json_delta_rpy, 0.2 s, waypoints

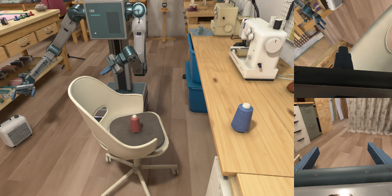R 574 -513 595, 91 41 -7, 41 -91 2, 110. L 539 68 767, 14 -82 -55, 55 53 -65, 0. Camera 1533 484 1275, -82 -13 -56, -12 99 -4

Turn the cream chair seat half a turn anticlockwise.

{"right": {"position": {"x": 0.3, "y": 0.9, "z": 1.1}, "rotation": {"roll": -0.1, "pitch": -0.1, "yaw": 0.0}}, "left": {"position": {"x": 35.9, "y": -70.9, "z": -2.8}, "rotation": {"roll": -1.8, "pitch": -3.7, "yaw": -6.0}}}
